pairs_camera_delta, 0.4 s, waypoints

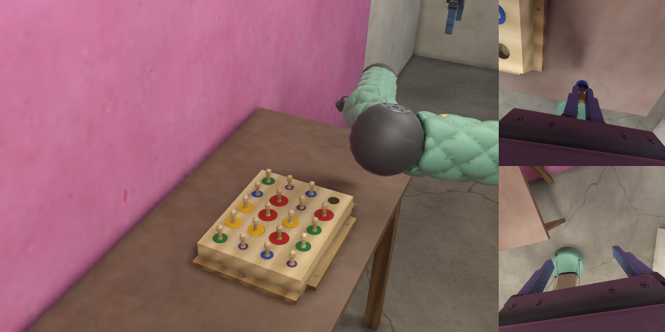R 595 -417 1684, 1 82 57, 47 -50 72, 110. L 313 -33 1512, 1 82 57, 47 -51 72, 13. Camera 942, -1 -82 -57

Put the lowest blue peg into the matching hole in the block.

R: position x=+0 y=+0 z=+0 rotation rx=+0.0 ry=+0.0 rz=-0.1 | L: position x=-87 y=+56 z=-95 rotation rx=-0.2 ry=-0.1 rz=+0.1 grip=-13
